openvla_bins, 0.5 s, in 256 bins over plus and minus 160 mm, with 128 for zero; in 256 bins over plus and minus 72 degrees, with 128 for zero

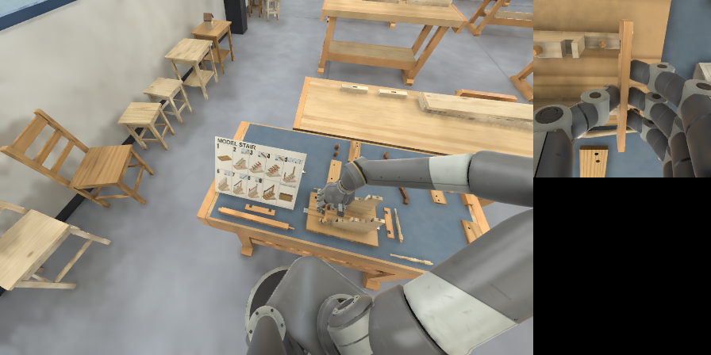R 272 129 827, -10 52 85, -96 -26 5, 2, tips 0 -13 175, 30 12 177, 0 12 178, -30 13 177. Base. Camera 870, 0 -54 -84

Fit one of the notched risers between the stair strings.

125 136 141 128 128 128 1 128 128 128 128 128 128 128 128 128 128 128 128 128 128 128
